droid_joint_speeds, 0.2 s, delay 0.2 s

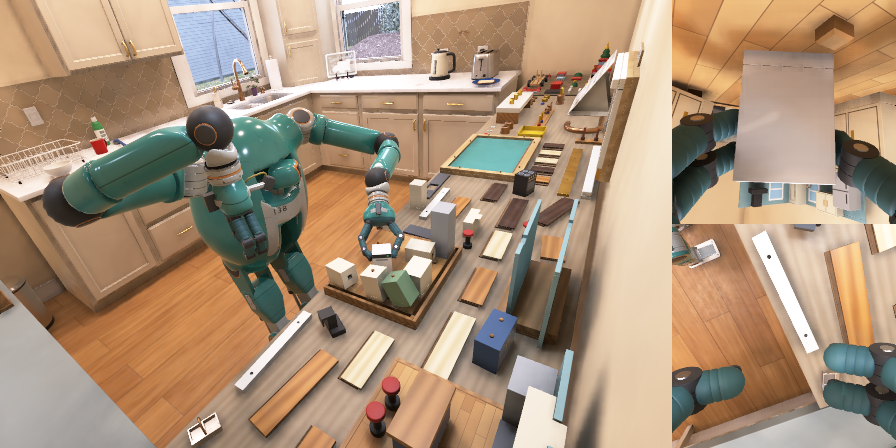R joints 93 91 -56 105 -70 107 -119, 398 -361 279, 0 -1 -100, 93 -36 0, 43, tips 0 -31 130, 12 30 131, -12 30 130. L joints 64 48 -61 111 -127 38 110, 498 -35 80, 42 -71 -56, 87 50 1, 46, tips 0 32 146, 12 -31 147, -12 -31 147. Torso joints 477. Base. Camera 897 -688 639, -55 66 -51, 81 57 -13

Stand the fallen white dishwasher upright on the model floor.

[0.00, 0.00, 0.00, 0.00, 0.00, 0.00, 0.00, 0.66, 0.000, 0.000, 0.000, 0.000, 0.000, 0.000, 0.000, 0.000, 0.000, 0.00, 0.00, 0.00, 0.00, 0.00, 0.00, 0.00, 0.55, 0.000, 0.025, 0.000, 0.000, -0.024, 0.000, 0.000, -0.023, 0.000, 0.000, 0.000, 0.000, 0.00]
